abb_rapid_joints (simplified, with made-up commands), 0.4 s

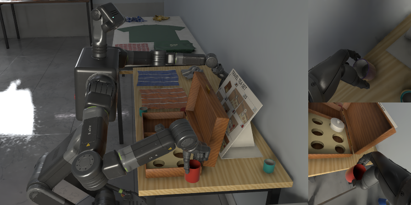R joints -10 70 30 111 99 -80 -37, 364 -411 142, 0 0 -100, 64 77 0, 48, tips 16 13 125, 24 76 125, 6 77 125, -10 43 56, -22 42 51. L joints 78 36 -69 47 74 -52 -1, 702 338 65, 0 0 -100, -99 17 0, 87, tips 15 3 125, 24 -99 126, 6 -99 126, -10 -40 66, -21 -39 59. Torso joints 249. Base. Camera 169 -1334 870, 6 89 -45, 100 -7 -1
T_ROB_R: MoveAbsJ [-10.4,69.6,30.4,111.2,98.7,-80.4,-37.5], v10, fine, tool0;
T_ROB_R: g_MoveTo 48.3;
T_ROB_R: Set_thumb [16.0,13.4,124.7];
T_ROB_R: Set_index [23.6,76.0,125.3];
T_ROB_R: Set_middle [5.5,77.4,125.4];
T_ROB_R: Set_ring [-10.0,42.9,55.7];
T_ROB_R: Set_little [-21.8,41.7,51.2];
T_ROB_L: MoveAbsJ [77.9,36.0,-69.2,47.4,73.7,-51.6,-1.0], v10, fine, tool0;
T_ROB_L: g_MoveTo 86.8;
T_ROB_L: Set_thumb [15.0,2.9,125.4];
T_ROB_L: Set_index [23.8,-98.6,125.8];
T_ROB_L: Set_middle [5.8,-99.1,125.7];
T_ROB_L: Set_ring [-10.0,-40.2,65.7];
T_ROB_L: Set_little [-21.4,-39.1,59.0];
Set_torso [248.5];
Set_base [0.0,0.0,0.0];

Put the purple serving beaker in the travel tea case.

T_ROB_R: g_MoveTo 33.6;
T_ROB_R: Set_thumb [15.9,31.4,121.7];
T_ROB_R: Set_index [22.8,68.2,123.9];
T_ROB_R: Set_middle [5.6,67.8,123.3];
T_ROB_R: Set_ring [-10.2,42.4,56.0];
T_ROB_R: Set_little [-21.3,41.2,51.6];
T_ROB_L: MoveAbsJ [77.7,35.9,-69.2,47.2,73.6,-51.4,-1.1], v10, fine, tool0;
T_ROB_L: g_MoveTo 85.5;
T_ROB_L: Set_thumb [15.1,1.3,125.8];
T_ROB_L: Set_index [23.8,-97.7,126.3];
T_ROB_L: Set_middle [5.8,-96.0,125.7];
T_ROB_L: Set_ring [-10.1,-40.3,65.7];
